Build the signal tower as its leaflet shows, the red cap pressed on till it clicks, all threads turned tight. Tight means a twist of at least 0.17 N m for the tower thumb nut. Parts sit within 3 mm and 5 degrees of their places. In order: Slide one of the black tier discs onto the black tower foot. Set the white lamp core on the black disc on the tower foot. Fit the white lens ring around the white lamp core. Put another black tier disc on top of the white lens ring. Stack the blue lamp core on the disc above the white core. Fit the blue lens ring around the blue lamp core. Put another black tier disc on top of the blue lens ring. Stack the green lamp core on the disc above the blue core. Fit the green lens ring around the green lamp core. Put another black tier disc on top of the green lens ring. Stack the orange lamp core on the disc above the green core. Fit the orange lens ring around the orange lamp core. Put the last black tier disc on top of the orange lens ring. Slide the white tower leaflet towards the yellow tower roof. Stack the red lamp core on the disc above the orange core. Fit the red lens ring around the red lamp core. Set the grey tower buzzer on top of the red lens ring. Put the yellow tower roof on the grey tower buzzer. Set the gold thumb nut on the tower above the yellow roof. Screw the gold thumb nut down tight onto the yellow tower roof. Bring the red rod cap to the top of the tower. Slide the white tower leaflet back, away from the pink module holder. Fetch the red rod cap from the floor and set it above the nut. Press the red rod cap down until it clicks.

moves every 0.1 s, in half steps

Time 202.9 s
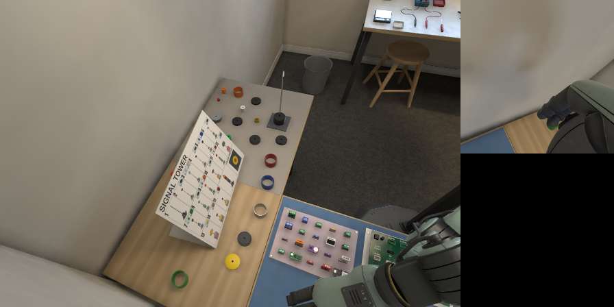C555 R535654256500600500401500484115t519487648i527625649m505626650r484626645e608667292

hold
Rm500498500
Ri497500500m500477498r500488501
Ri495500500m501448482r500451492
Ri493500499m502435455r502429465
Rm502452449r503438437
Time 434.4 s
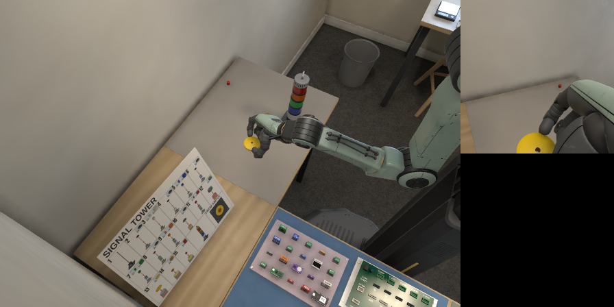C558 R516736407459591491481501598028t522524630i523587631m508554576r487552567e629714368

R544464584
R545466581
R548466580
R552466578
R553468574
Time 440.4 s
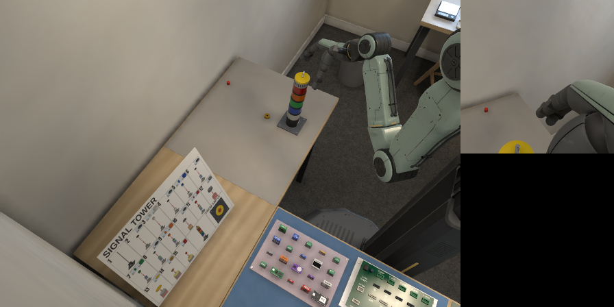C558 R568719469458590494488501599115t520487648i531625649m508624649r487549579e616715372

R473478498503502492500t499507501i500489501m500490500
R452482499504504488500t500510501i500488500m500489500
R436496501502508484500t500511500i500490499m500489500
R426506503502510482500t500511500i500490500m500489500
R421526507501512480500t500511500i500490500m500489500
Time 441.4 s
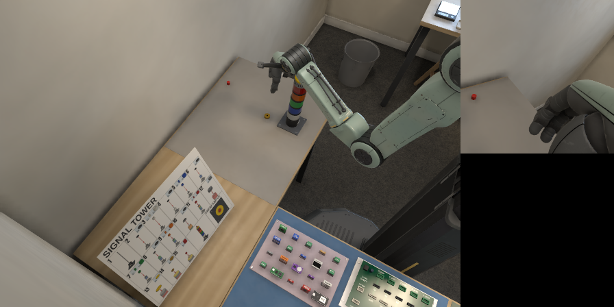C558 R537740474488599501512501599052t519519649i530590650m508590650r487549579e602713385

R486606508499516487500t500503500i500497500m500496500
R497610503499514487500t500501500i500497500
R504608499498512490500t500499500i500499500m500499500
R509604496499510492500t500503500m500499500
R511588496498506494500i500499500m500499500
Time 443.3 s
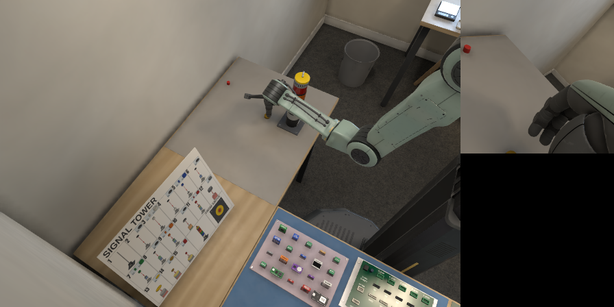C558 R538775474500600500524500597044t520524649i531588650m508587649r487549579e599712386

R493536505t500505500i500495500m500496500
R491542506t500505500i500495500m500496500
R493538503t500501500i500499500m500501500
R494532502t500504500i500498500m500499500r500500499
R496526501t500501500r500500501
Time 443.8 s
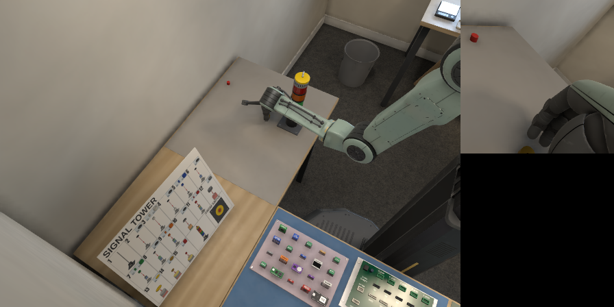C558 R536786475500600500524500597035t520530649i531583650m508585649r487549579e596712388

R496520501m500499500
R498514501t500506499i500496500m500497500r500500499
R498506501t500501500i500499500m500498500r499500500
R500502500r499500500
Rt500497500i500502500r500500501
hold
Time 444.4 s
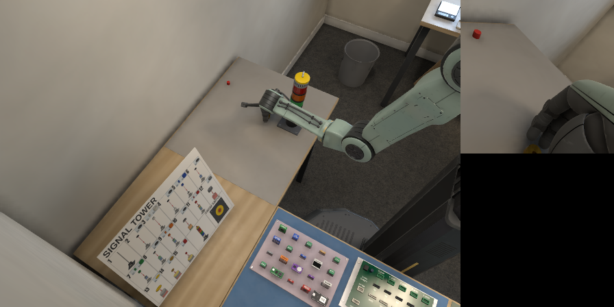C558 R536788475500600500524500597032t520531648i531582650m508582649r486549580e595711389

Rt500501500i500498500m500499500
R499502498t500504500i500495500m500496500
R501504497i500495500
Rt500504500i500495500m500496500
Rt500504500i500495500m500496500
Ri500494500m500496500
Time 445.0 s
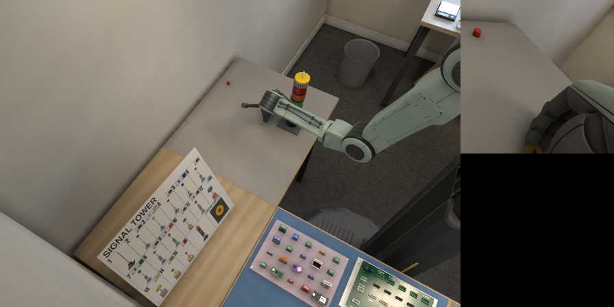C558 R536789475500600500524500597021t520536648i531575650m508577649r487549580e596711389

Rt500503500i500494500m500496500
Rt500499500i500499499m500496500
Rt500503499i500498499m500499500
Rt501508498i499497499m500498499r500500498
R500498500t501514497i499494499m500497498r500500496
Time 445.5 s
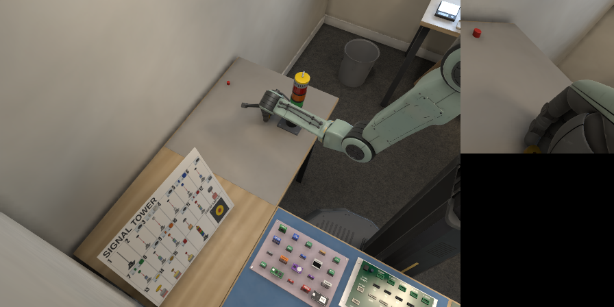C558 R536789475500600500524500597018t520536649i531572650m508574650r487549580e596711389

R500490500t501511497
R500480500t501511497i499494498m500495498r500500496
R500462500500498500500i499493498m499494498r500500497
R499444498500494500500r500500497
R500422496500484500500t501511497r500501497
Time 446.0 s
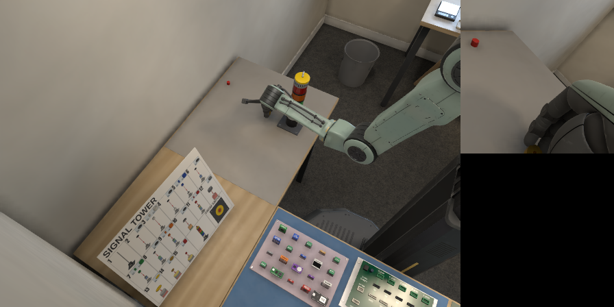C558 R536781475500600500522500598015t520538648i531571650m508574650r487549574e597712387

R502408493500474500500t501512497r500501497
R503406492500468500500r500501497
R505410490500466500500r500501497
R505414490499464498500r500501497
R505418491499462498500
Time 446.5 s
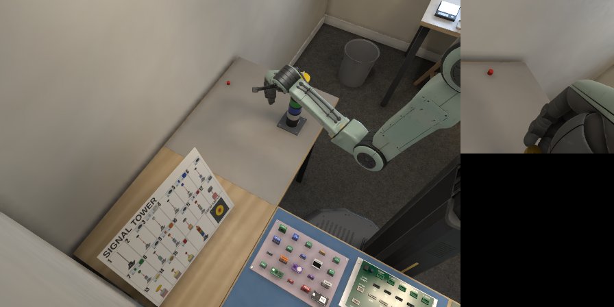C558 R537756472500600500493500600015t519538648i531571650m508574650r487550569e604714383

R507418491500462500500
R513416490498464501500r500501499
R518412491499464498500
R522408491499464498500
R533408491499464498500
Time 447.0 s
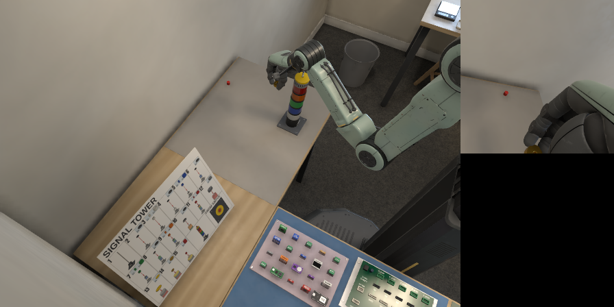C558 R541732469500600501459499591015t519538648i531571650m508574650r486552567e606714384

R544408491499462498500
R555414493497462499500
R564422494497464499500
R565438496498466501500
R559458498498470501500
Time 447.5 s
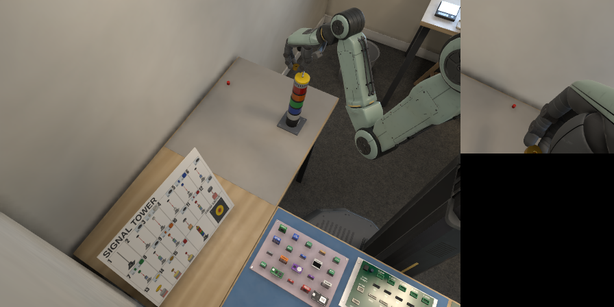C558 R556710467500600502430499571015t519538648i531571650m508574650r486552567e607712392

R543488500496480500500
R524512501496488500500
R508516499
R502506499
hold
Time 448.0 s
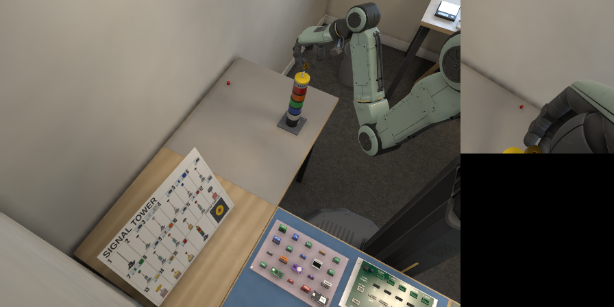C558 R562710467500600500422500563015t519538648i531571650m508574650r486552567e609712394

hold
R500508500501500502500
R497516499500500504500
R497516499500500504500
R500514500
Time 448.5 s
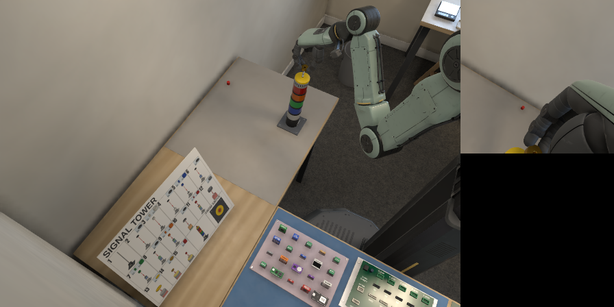C558 R562712467497600500422498563015t519538648i531571650m508574650r486552567e610713391

R500512500
R500514500
R500520500
R500524500t503512497m500493497
R501520497
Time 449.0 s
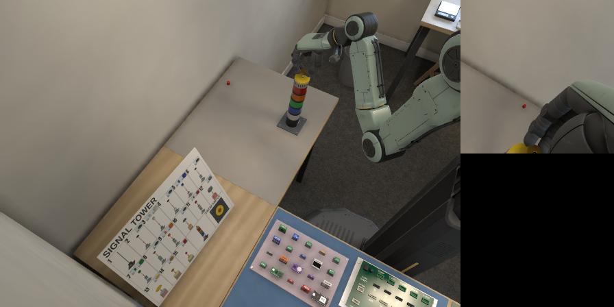C558 R562717467497600500422498563015t519538648i531571650m508574650r486552567e611714388

R499514498
R500508500
hold
hold
R500500500500504500500t500509498i499495498m500496498
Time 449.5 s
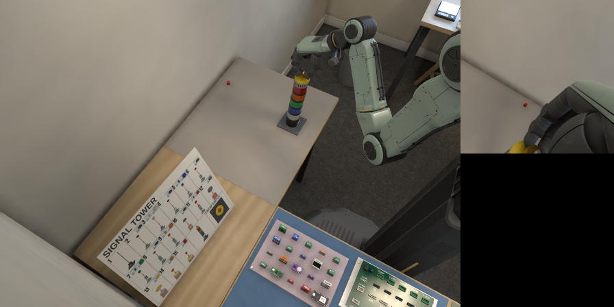C558 R562719467497600500423498563015t521538648i531571650m508574649r486552567e611714386

R500500500500508500500t500503499i500498499m500498499
R500500500500510500500t500499500i500501500m500501500
R500500500500508500500
R500500500500508500500t501499500i500501500m500501500
R501500502502506499500i500501500m500501500
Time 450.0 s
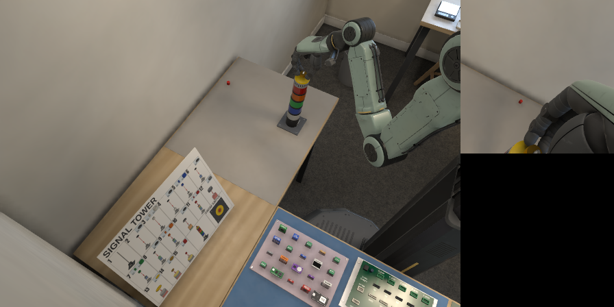C558 R562719467497600500428498569019t520536649i531572650m508575650r486552567e611714385

R510502520500494496500t500498500i500503500m500502500
R513504534500482494500t500498500
R495502519499486496500m500501500
R474500489i500501500r500499502
R469498465t500501500i500503500r500498505
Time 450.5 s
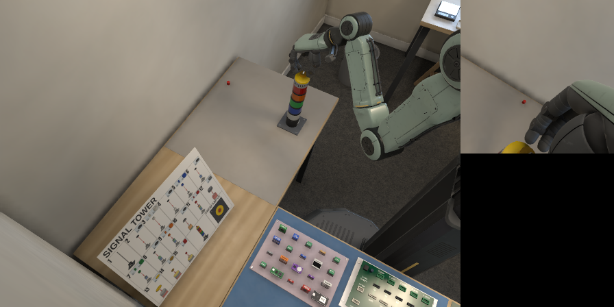C558 R561720470500600499423501563027t517530649i531575650m508577650r487551567e610713390

R475498454t503505499i500502500
R493500460t504508499
R514502480r500500502
R531500503t500501500r500499504
R541500523r500499505
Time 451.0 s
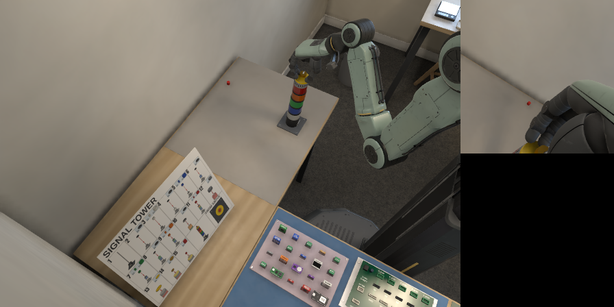C558 R562719464500600500422500563025t521536648i531577650m509584651r487549574e612714384

R537502535500500500500m499494499
R526502539m499491498
R508502536
R488502524i498493498m500499499
R473500502i498495498m500501500
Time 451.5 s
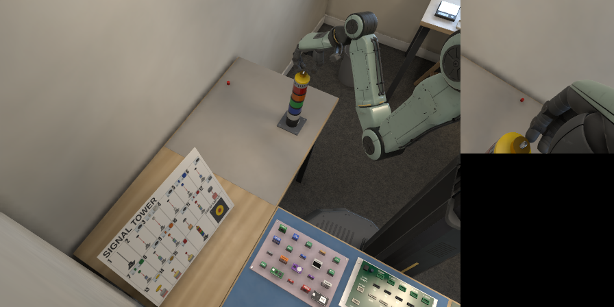C558 R564720472500600500422500563021t520536648i531577650m508576649r487549577e611713390

R464498480t499499500i499499499r500500501
R466498464i500501500r500500502
R476500456t504503500
R492500462t506507500
R513500478t503504500
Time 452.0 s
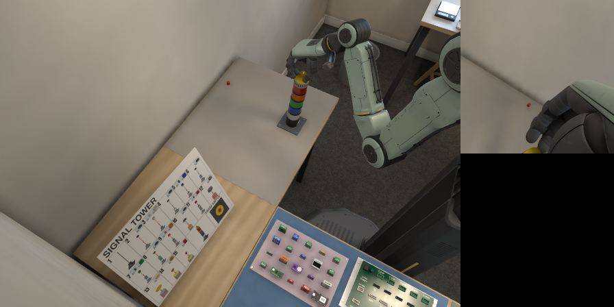C558 R559719463500600501422500563023t520535649i531577649m508577650r487549579e611714385

R530502501t500501500
R541502523
R538502537t499499500
R527502541m500491498
R508502536
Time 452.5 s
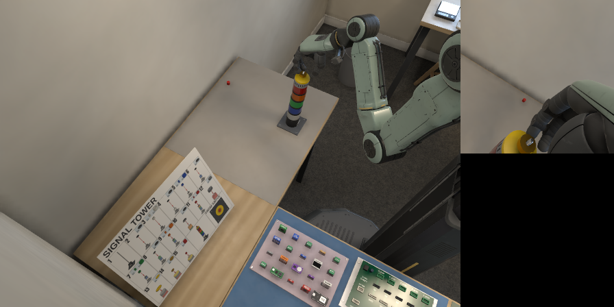C558 R565719469500600500422500563026t520535649i532583651m508577650r487549579e612714388

R490502523i499493499m500499500
R472500500m500501500
R462498480i500499500
R466498464i500501500m500501500r500500501
R477500458
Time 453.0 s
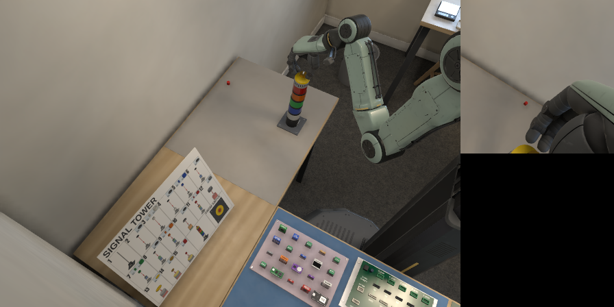C558 R559720467500600500422500563028t517530649i531577650m508577650r487549579e610713388

R494500464t506507499
R513500478t502504499
R530502501t500501500
R540502521
R537502535
